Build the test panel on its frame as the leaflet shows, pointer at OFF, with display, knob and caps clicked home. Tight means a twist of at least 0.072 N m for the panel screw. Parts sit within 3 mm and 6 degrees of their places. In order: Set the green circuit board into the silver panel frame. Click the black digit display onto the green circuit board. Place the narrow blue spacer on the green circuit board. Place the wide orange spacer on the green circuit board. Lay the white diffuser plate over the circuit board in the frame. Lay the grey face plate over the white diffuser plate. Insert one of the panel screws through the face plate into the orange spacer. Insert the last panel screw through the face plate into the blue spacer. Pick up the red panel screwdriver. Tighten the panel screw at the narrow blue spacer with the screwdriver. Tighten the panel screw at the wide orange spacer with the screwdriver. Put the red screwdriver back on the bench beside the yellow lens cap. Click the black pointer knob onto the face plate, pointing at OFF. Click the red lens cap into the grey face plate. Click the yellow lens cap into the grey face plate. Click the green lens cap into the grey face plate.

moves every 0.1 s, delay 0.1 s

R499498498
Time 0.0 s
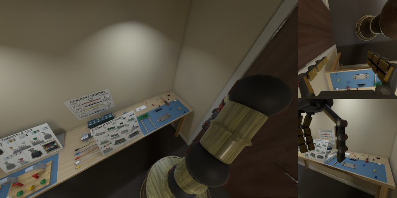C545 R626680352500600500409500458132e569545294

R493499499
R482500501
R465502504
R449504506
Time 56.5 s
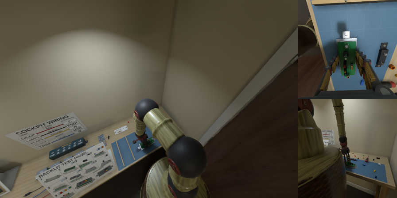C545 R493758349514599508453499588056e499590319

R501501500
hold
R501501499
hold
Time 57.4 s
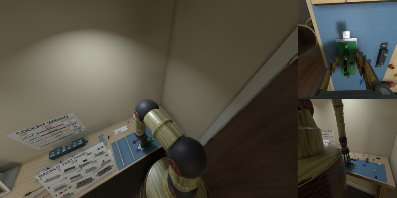C545 R492758349514599509452499588056e499590319

R502503499498500500500
R502503500498500502500
R502503499497500503500
R502502499496500504500
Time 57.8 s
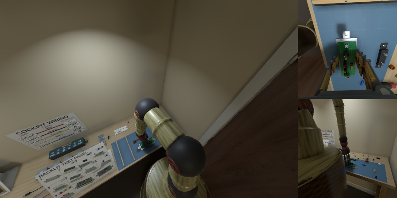C545 R492758349512599507452499588056e499589320

R502502499496500506500
R502502499496500506500
R502501500497500506500
R502500500497500506500
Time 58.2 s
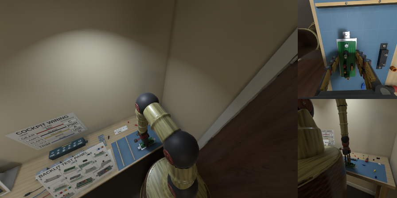C545 R492758349505600503452500588056e500588327

hold
R502501499499500503500
hold
R502500499
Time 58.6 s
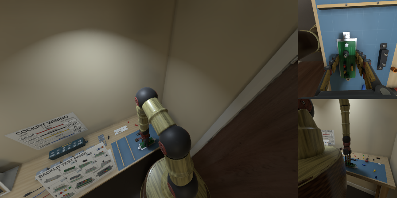C545 R493758349501600500452500588056e499586335

hold
hold
R502501499500500502510
R502500499500500502509
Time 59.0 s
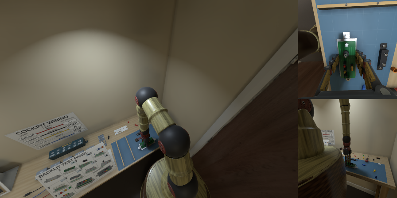C545 R493758349501600500452500588055e499586336

hold
hold
hold
hold
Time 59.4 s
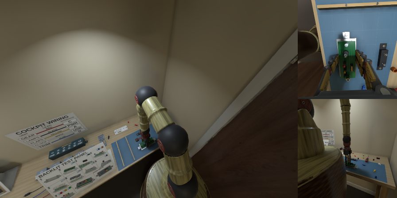C545 R493759349500600500452500588062e499586337

hold
hold
R501493498
R501481499
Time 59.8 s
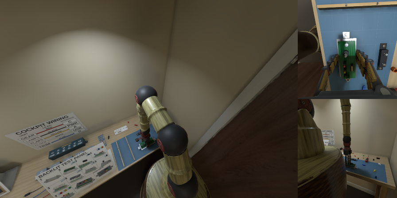C545 R493759349500600500452500588065e499586338

R501474500
R502476502
R503482502499499500500
R503484503
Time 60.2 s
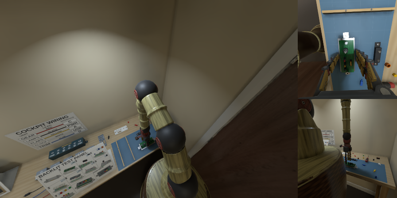C545 R493750349500600501452499588065e499578338

R503485502500498499500
R503485502
R504484503500497500500
R509482520500490500500
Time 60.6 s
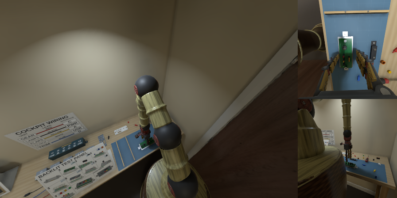C545 R494744350501600501450500587065e499572338

R515480542499481500500
R519480560499474501500
R521480566499471501500
R522481567500471500500
